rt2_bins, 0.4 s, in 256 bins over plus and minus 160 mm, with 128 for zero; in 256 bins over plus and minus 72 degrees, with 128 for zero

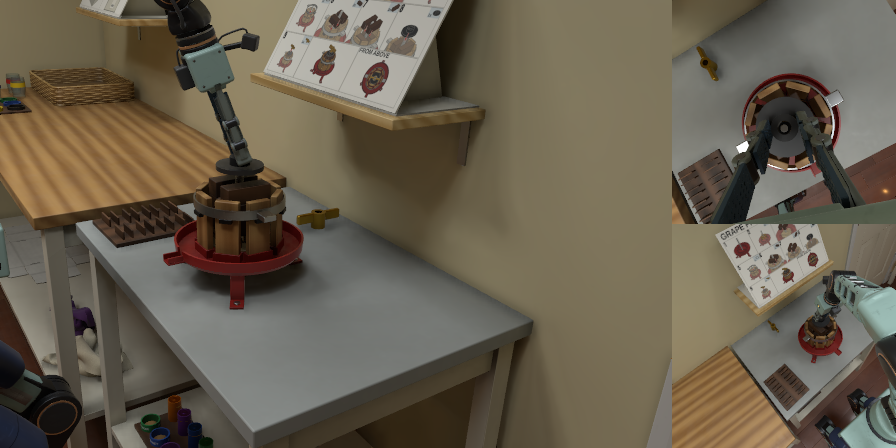R 479 -96 244, 33 -7 -94, -21 -98 0, 35. Base. Camera 19 -1106 550, 51 77 -37, 84 -54 5

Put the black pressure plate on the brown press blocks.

0 128 128 112 128 128 128 212 128 128 128
